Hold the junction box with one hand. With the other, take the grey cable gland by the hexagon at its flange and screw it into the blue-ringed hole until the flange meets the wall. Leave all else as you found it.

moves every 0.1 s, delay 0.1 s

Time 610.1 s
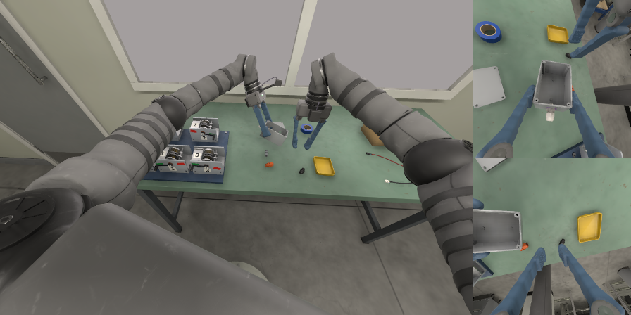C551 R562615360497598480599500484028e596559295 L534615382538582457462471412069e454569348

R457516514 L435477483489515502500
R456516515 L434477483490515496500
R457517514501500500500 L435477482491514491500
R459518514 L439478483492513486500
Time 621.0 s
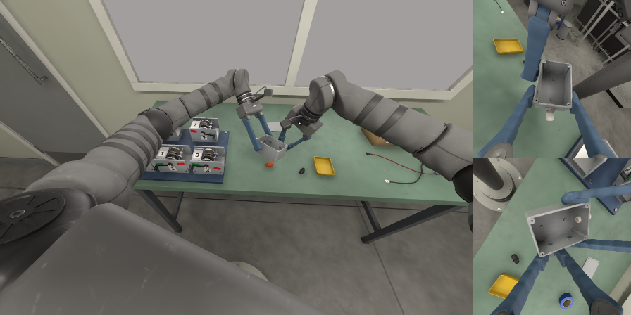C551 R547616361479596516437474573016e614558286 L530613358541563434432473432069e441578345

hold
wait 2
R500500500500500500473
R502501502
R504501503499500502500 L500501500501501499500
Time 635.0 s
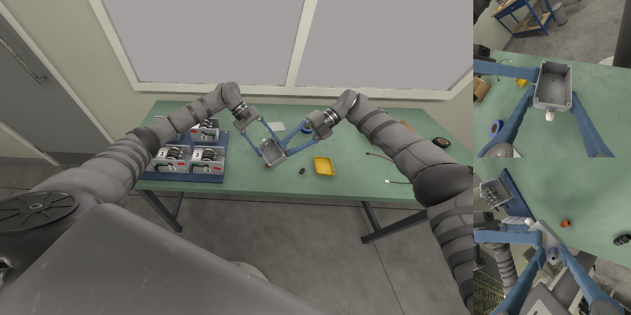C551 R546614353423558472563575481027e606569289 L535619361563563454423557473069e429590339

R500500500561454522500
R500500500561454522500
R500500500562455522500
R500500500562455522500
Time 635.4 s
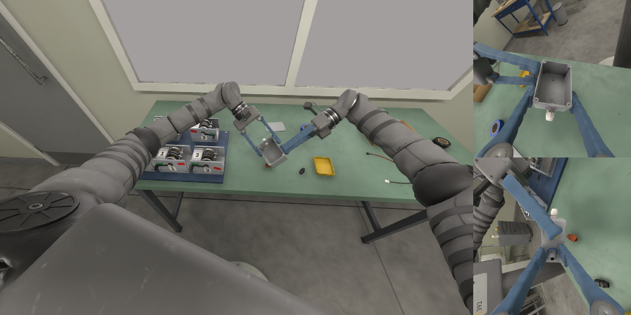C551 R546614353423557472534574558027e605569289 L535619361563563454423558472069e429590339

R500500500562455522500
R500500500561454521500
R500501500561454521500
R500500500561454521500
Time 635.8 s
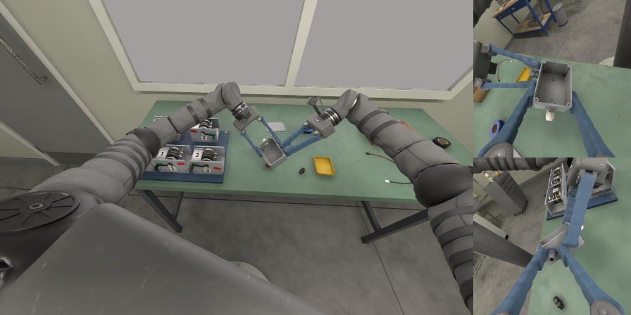C551 R546614353423557472481521596027e606569289 L535619361563562454423558472069e429590338

R499500500562454522500
R500500500562455522500
R500500500561455522500
R500500501561455522500
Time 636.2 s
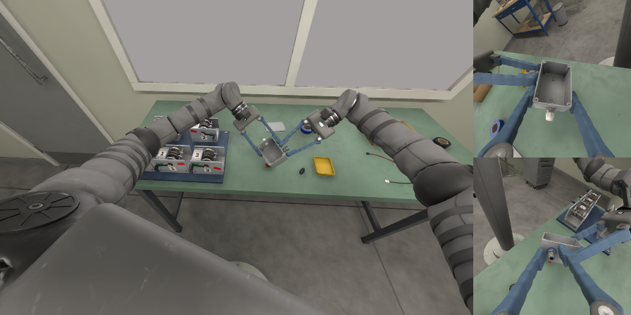C551 R546614353423557472441453565028e606569289 L535619361564562454423558472069e429590338

R500500501561454522500
R500500501561454522500
R500500500561454522500
R500500500561455522500
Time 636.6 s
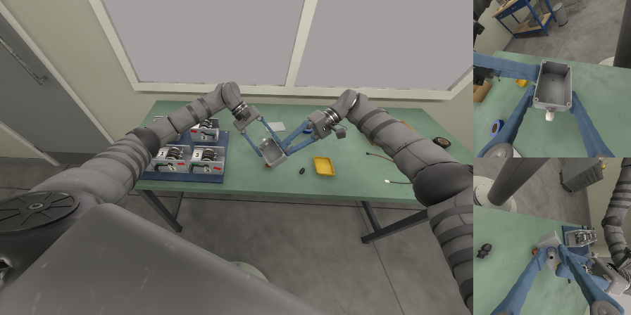C551 R546614354423557472447418478028e605569289 L535619361563562454423558472069e429590338

R499501499562455522500
R498501499562455522500
R498501499561454522500
R498502500558457521481
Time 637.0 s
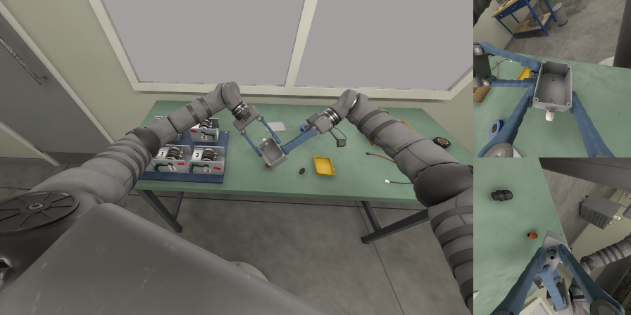C551 R546614353423557472486443419028e606569289 L535619361563562454423558472069e429590339

R499502500542468515500
R499501500524482509500
hold
hold
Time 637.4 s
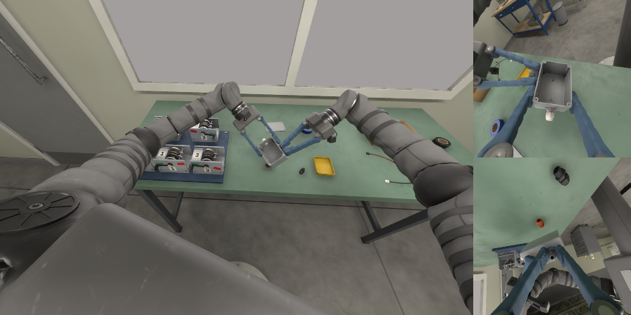C551 R546614353423557472528491404015e606569289 L535619361564563455423558472069e429590338

hold
R499501500500500500500
hold
hold
R499500500481514493500
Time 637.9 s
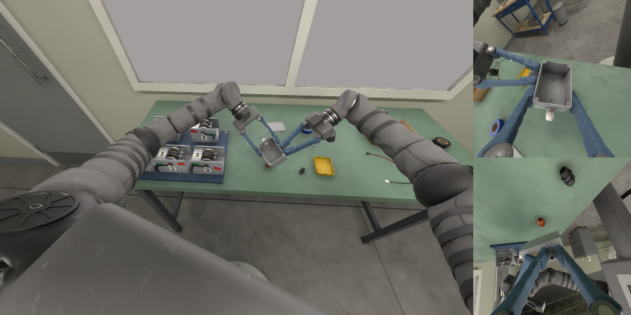C551 R546614353423557472530494405014e606569289 L535619361563563455423557472069e429590338

R499500500462528487500
R499501500447540481500
R499501500441544479500
R499501500439545478500
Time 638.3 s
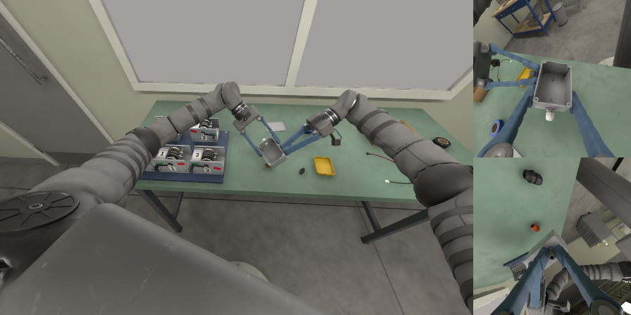C551 R546614353423557472500456410014e606569289 L535619361563562454423557472069e429590339

R499500500438546478500
R499500500438546478500e499503500
R499500500438546478500
R499500499438546478500
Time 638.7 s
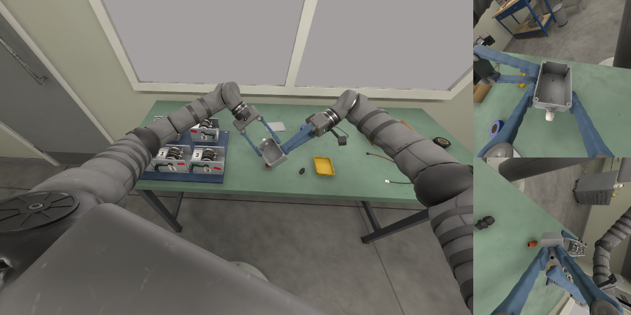C551 R546614353423558472451419468014e606569289 L535619361563562454423558472069e429590339

R499501499438546478500
R499500499439546479500
R498500500439546479500
R498500500438546479500
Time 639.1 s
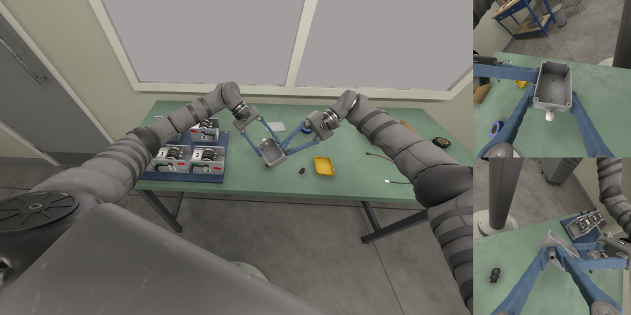C551 R546614353423558473437439549014e606570289 L535619361563562453423558473069e430590339

R498500500438545479500
R498500500438546479500
R498500500438546478500
R498500500438546478500
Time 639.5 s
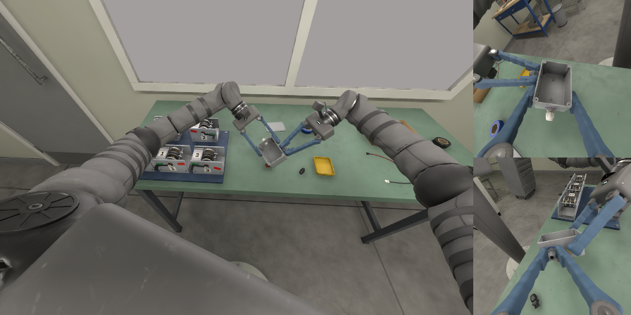C551 R546614353423558473468503595014e606569289 L535619361563562453423558472069e430590339

R498499500438546479500
R498500500438546479500
R498500500438546479500
R497500500438546478500
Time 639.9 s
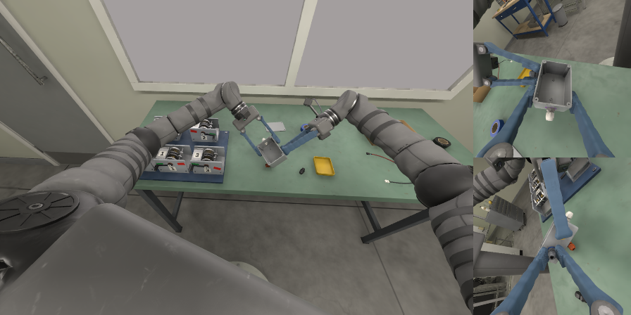C551 R546614353423558472522565573014e606569289 L535619361563562454423557472069e429590339

R497500500438546478500
R498500501439546478500
R498500501442543479513e498504500
R498500501457532485500e498504500
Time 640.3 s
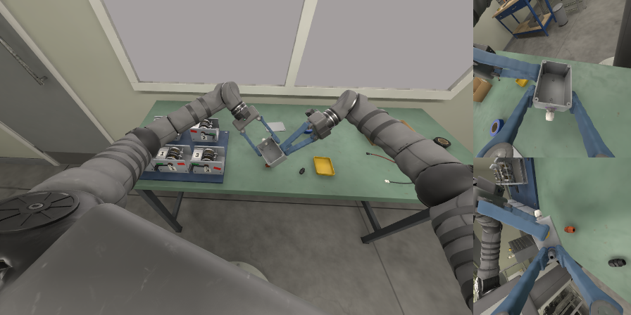C551 R546614353423558472560580499014e606569289 L535619361563562454423558472069e429590338

hold
hold
hold
R498501500499501500500
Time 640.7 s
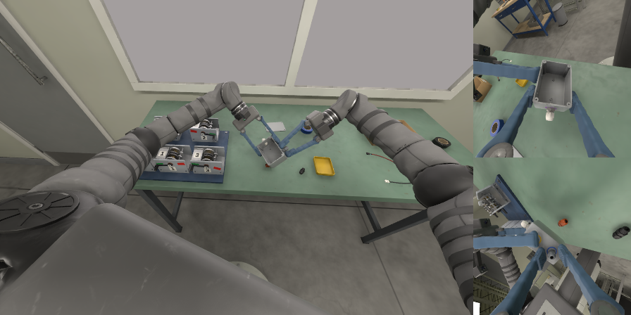C551 R546614353423558472564568464028e606569289 L535619361563562454423558472069e429590338

R498501500503498501500
R499500500519486507500
R500500501537472513500
R500499500552461519500
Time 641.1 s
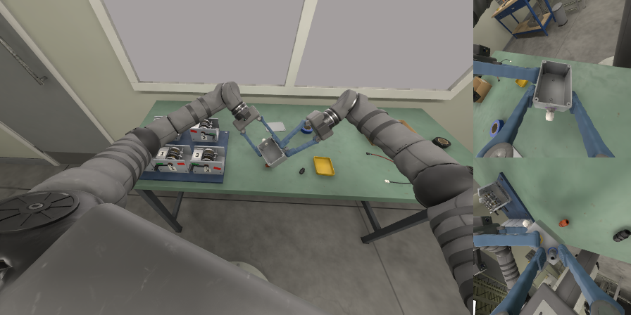C551 R546614353423557472564573474028e606570289 L535619361563563454423558472069e429590338

R500500500559456521500
R500500500561454522500
R500500500561454522500
R500500501561455522500
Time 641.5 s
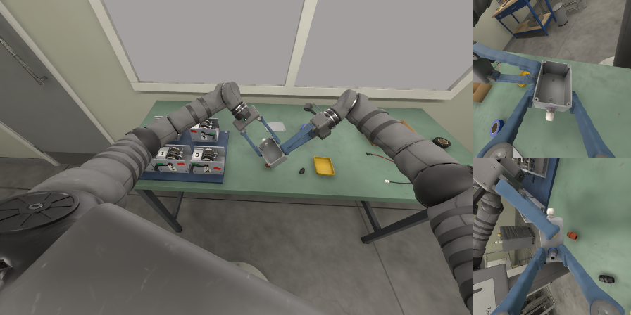C551 R546614353423557472540577549027e606569289 L535619361563562454423558472069e429590338

R499500500561455522500
R500500500562455522500
R499500500562454522500
R499500500562454522500
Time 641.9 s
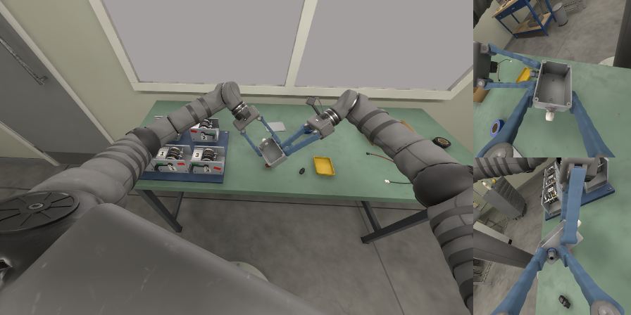C551 R546614353423557472488529595027e606569289 L535619361563562454423558472069e429590338

R499500500561454522500
R500500500561455521500
R499500500561455522500
R499500500562455522500
